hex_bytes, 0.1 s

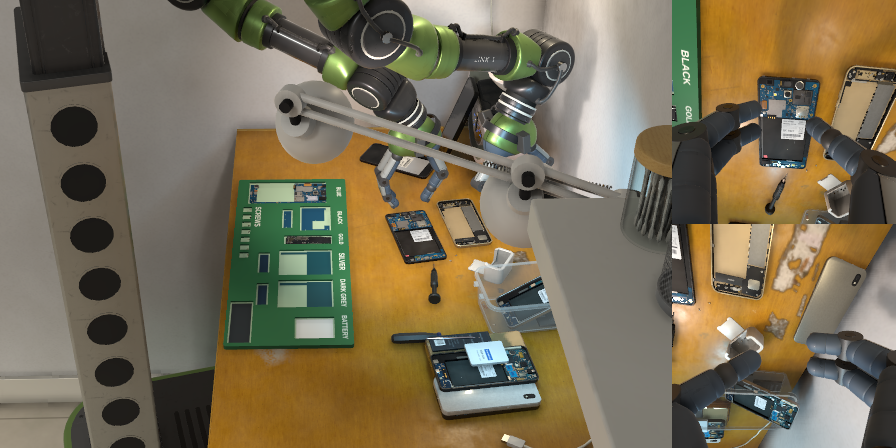R 295 947 1396, 16 99 -3, 87 -12 48, 36, tips 0 -27 130, 12 26 130, -12 26 131. L 130 992 1464, -3 100 -1, 98 3 18, 40, tips 0 29 146, 12 -28 147, -12 -28 147. Base. Camera 1054, 0 58 81, 100 0 0

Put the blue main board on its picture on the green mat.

800800800800800800B5B8008008008008008008008008007F0805804800800800AE6800800800800800800800800800800800800
